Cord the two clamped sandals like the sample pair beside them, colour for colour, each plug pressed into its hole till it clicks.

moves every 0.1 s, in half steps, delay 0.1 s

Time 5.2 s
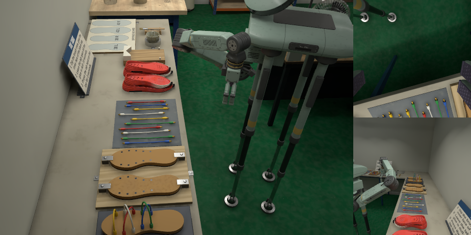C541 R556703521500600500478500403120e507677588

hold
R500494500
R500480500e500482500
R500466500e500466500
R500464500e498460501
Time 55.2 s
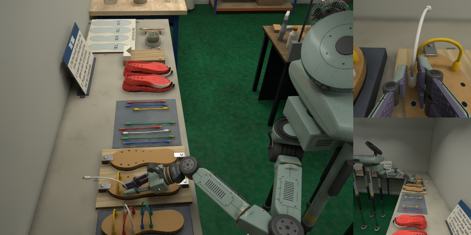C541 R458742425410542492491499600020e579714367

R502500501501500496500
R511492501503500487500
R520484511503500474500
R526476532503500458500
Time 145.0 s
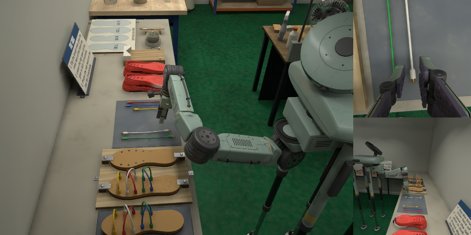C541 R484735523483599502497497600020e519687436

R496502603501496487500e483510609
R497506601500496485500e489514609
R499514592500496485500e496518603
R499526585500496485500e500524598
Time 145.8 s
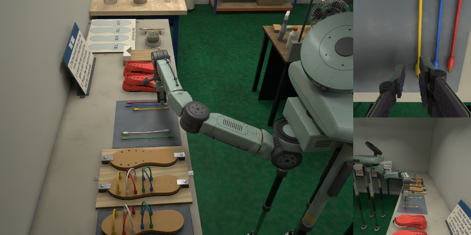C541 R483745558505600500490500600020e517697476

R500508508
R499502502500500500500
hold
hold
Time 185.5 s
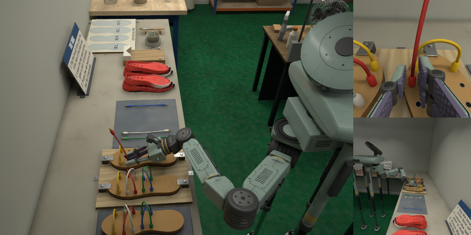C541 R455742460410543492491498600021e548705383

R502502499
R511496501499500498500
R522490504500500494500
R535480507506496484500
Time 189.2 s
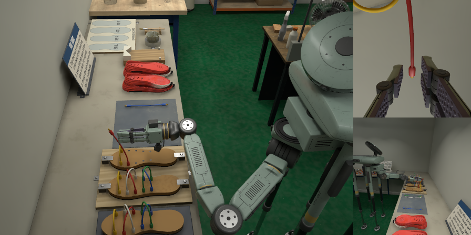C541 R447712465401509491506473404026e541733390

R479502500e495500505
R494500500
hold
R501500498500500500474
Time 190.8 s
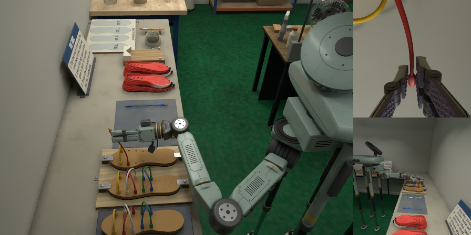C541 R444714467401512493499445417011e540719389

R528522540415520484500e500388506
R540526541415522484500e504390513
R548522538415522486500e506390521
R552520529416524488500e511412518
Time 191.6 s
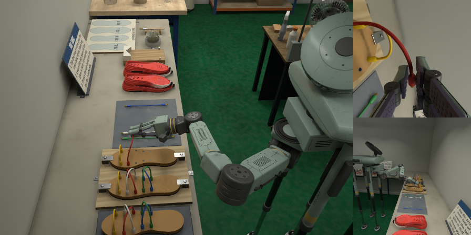C541 R460723479404528502474409532011e543688392

R508520506417534494500e507502494
R501522502420536495500e507498496
R498524499418536496500e507500494
R498522499420536497500e506506490
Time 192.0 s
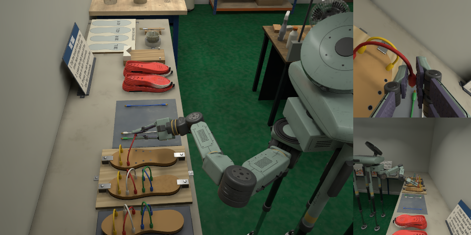C541 R461728480407536507486448584011e544688391

R498524499424536496500e504510491
R495528497439532498500e505498496
R497532497458522499500
R499528498479512500500
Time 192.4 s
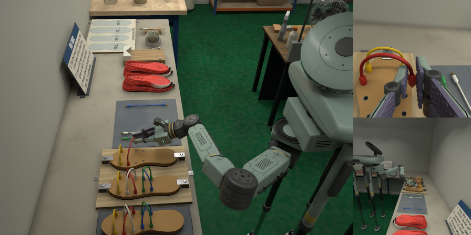C541 R460734479410542510508494599011e545688390

R500522500
R500512500
hold
hold
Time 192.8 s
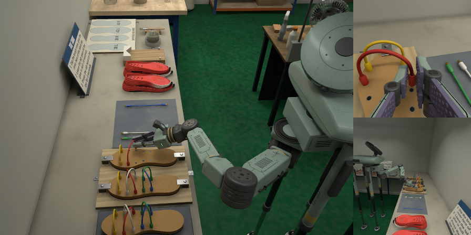C541 R460738479410543511512500599011e545689390

hold
R499506498
R501510498
R501510498
R499510498
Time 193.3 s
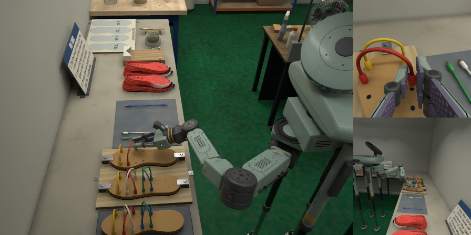C541 R461739479410543511512500599011e545690390

R500510500
R500508500
R500508500
R500508500
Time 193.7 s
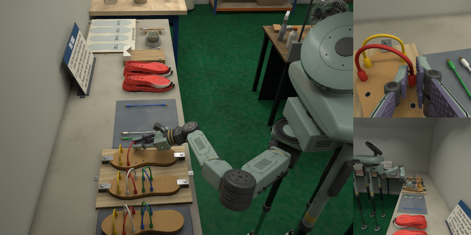C541 R461740479410542511512500599011e544691390

R500508500
hold
hold
hold
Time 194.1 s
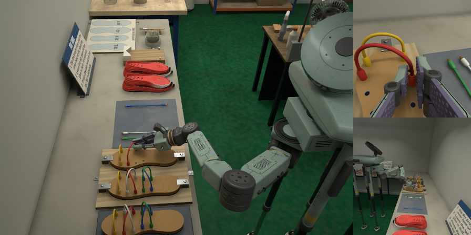C541 R461741479410542511512500599011e544691390

R500508500
R498512501
R498516501
R498520499
R498522499
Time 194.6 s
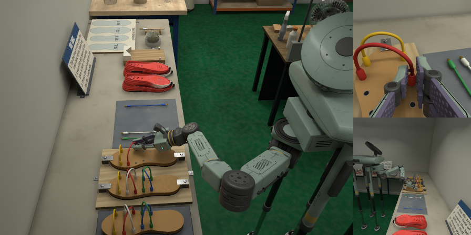C541 R461741479409541511512500599011e544692390

R498524499
R498524499
hold
R499510498
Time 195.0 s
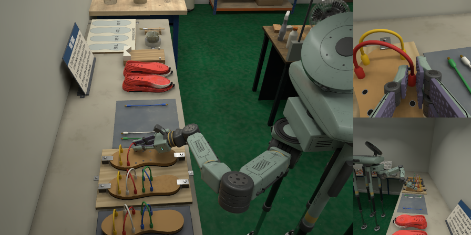C541 R460743479409541511512500599011e543693390

R499504498
R500500500
R500498500
R500498500498500499500
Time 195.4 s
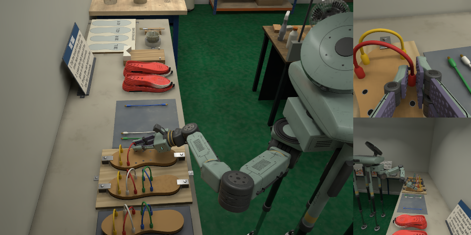C541 R460742479410543511512500599011e543692390

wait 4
R501496498
hold
hold
R499496498500500500510
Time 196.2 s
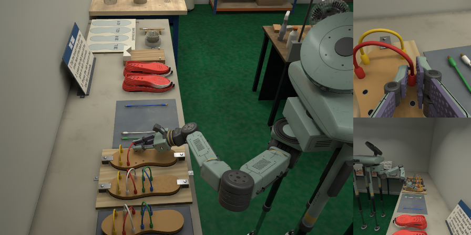C541 R460742479410543511512500599011e544692390

R499496498500500500509
R502498499
hold
R506498500499500498500
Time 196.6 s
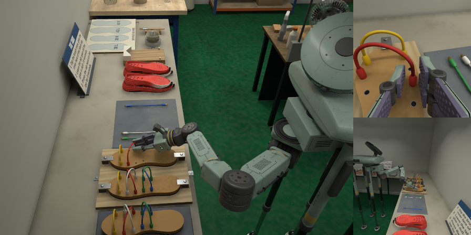C541 R460742479410543511512500599020e544692390

R518492497498500492500
R533486499498498480500e514474498
R547478506499498465500e511482501
R547476526499494451504e481502516
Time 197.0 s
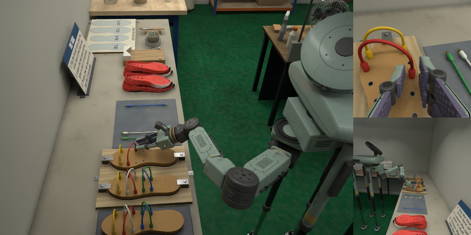C541 R467739479417556509511499599020e546687389

R538478556501492435500e444506553
R532488578500490427500e423492588
R536492592499486421500e417484612
R538500591498484426500e424492621
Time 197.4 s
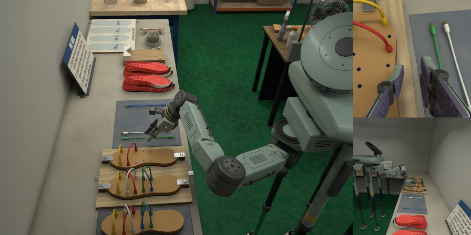C541 R475735494456590504501496600024e532686406

R539510589500486432500e435510616
R537524581498488442500e446522604
R534540571499492459500e459530584
R528544556498494471500e474522561
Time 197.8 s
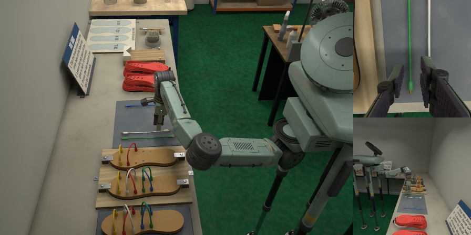C541 R483740512497600501491498600024e520690429

R520534540499496482500e485508544
R511520524500498492500
R503508510499498498500
hold
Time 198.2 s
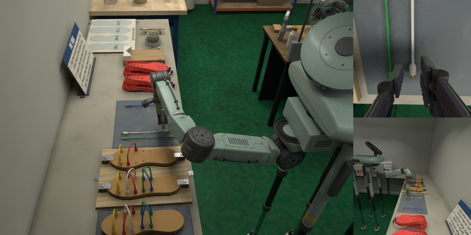C541 R486745518506600500489500599024e517692435

R499500498
hold
R500510500
R500528500
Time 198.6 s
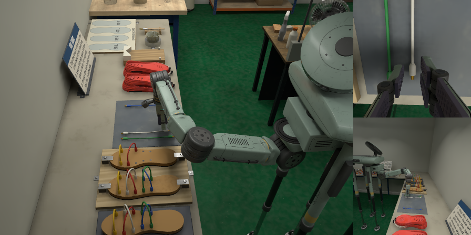C541 R486746518506600500488500599024e517692435

R499538498
R499536498
R500524500
hold
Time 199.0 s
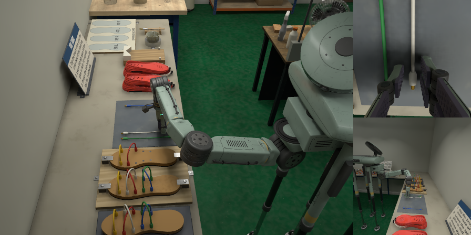C541 R486753518506600500488500599024e516696434

R500502500
R500500500500500500476
hold
hold
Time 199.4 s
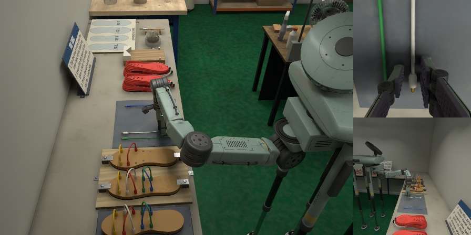C541 R486754518506600500488500599018e516696434

hold
hold
hold
hold
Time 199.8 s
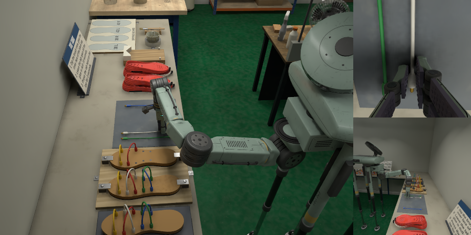C541 R486754518506600500488500599011e516697434

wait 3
R500502500
hold
hold
R500490500e504488499
R498476499501498502500e506478498
R495452495498498515500
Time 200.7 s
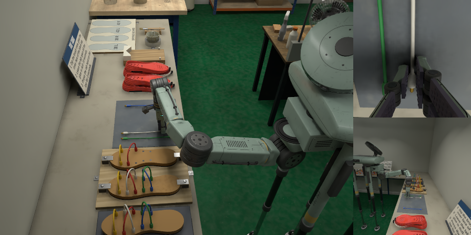C541 R486752518506600500488500599010e517694434

R493434491496498530500
R494422487494498552500e525446477
R490420480491498565500e522462473
R482424466487494572500e522468473
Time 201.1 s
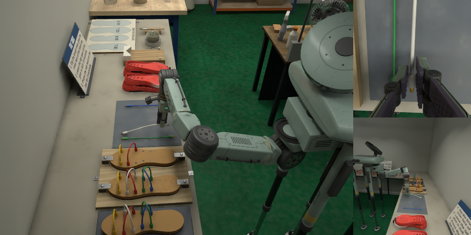C541 R484738516477597497487500599010e522684429

R474430451486488575500e517478472
R467440434485484573500e522474469
R461452420486482568500e528470465
R459466406486482556500e522496452
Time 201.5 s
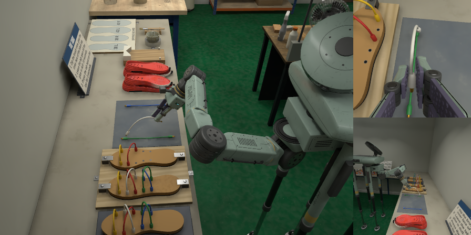C541 R478723503431570483477501597010e527678422

R459478399490484540500e523510440
R459490389493486527500
R463500388495490518500
R472516398497492513500
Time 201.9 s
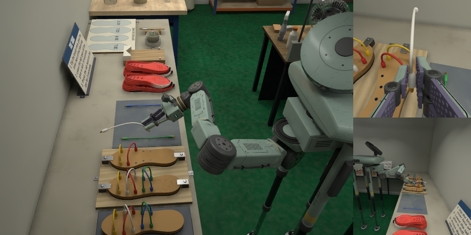C541 R469719481417547471467499594010e534680407

R480534412498494509500
R489554432
R496570447
R493562469
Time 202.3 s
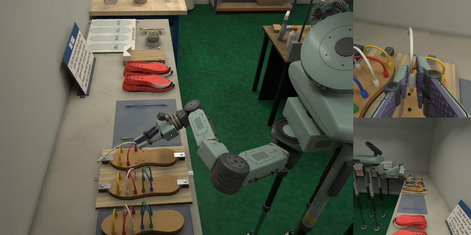C541 R466728463415542468464498593010e540686396

R487550483
R477530498
R472518510e483506515
R476508511
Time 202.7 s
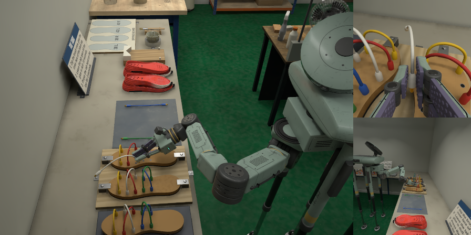C541 R462737460415542468464498593010e538690396

R484504509
R491502505
hold
hold
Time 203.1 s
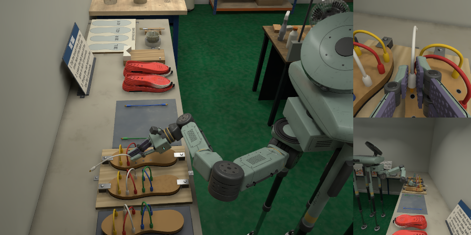C541 R459738462415543468464499593010e537691398

hold
hold
hold
hold
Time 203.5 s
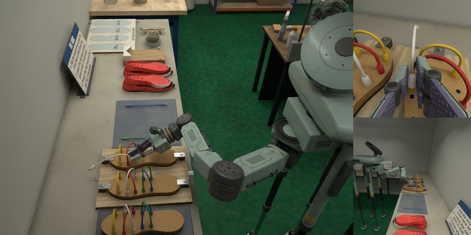C541 R459738462415543468464499593010e537691398

hold
hold
R502504501
R505510503
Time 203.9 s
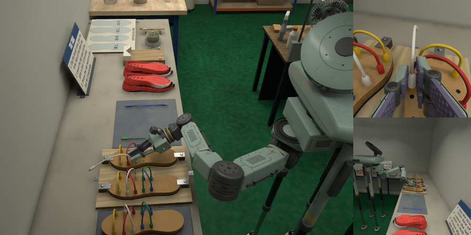C541 R459738462415543468464499593010e537691398

R503512503
R501510502
R502508499
R504508499
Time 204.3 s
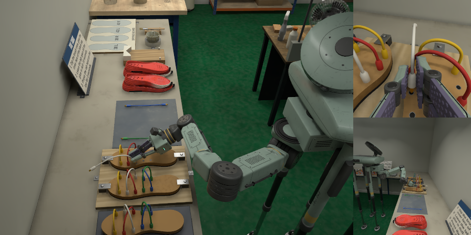C541 R459740462415542468464499593010e536692398

R507506502
R514504504
R516504506
R516504504
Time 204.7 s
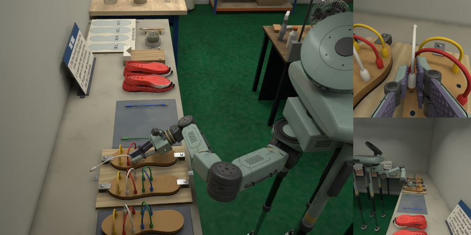C541 R461741463415541468464498593011e536692398

R509506502
hold
R502504499
hold
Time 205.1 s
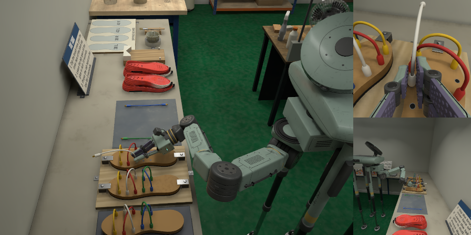C541 R462741463415542468464498593010e536692398

hold
hold
hold
hold
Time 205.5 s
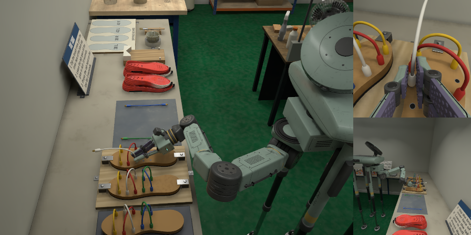C541 R462741463415542468464498593010e536692398

hold
hold
hold
hold
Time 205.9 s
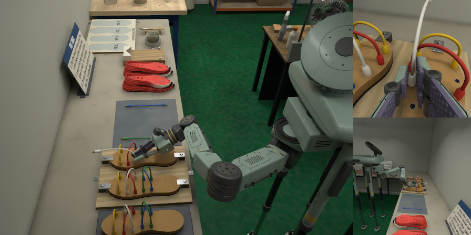C541 R462741463415542468464498593010e536692398

hold
hold
hold
hold
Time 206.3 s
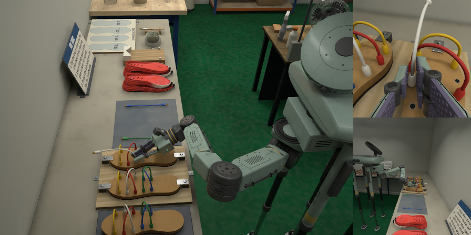C541 R462741463415542468464498593010e536692398

R502508499
R501512498
R501514498
R501518498
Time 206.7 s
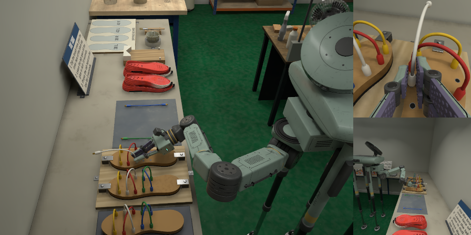C541 R462741463415541468464498593010e535693398

R499520498
R499520498
R499518498
R499516498
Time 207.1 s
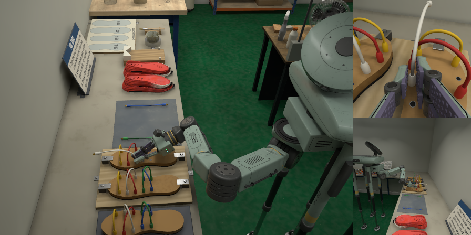C541 R462743463415541468464498593010e535694399

R499510498
R499504498
R500500500
R500498500
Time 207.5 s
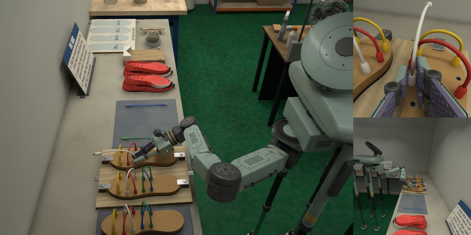C541 R462743463415542468464498593010e535693398

hold
hold
hold
R502498499
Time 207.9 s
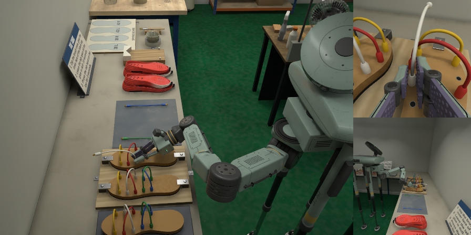C541 R462743463415543468464499593010e535693398

hold
hold
hold
R502498499500500500510
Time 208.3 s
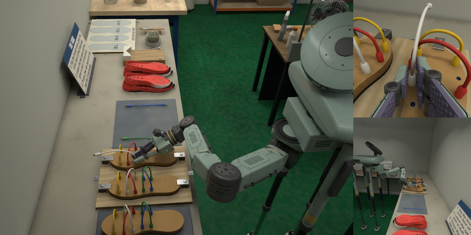C541 R462743463415543468464498593010e535693398

hold
hold
hold
R502498501
